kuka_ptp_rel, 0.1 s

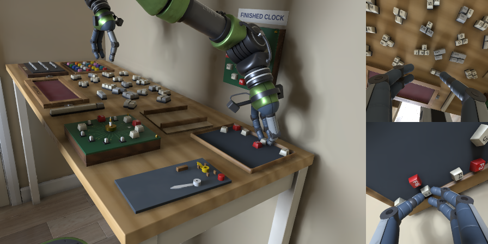R joints 7 14 54 -40 -68 -49, 559 -346 842, 35 -3 -94, 41 90 12, 8, tips 0 -13 144, 12 16 146, -12 9 146. L joints 22 -13 104 40 -95 86, 377 262 954, 0 -1 -100, 26 -97 1, 50, tips 0 34 145, 12 -34 146, -12 -33 147. Torso joints 837. Base. Camera -10 -746 1129, 56 74 -37, 81 -58 6

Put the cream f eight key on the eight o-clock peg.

R: PTP_REL {A1 -0.03, A2 -0.35, A3 0.90, A4 0.15, A5 -0.44, A6 -0.36}
R: GRIP(0.0)
L: GRIP(50.2)
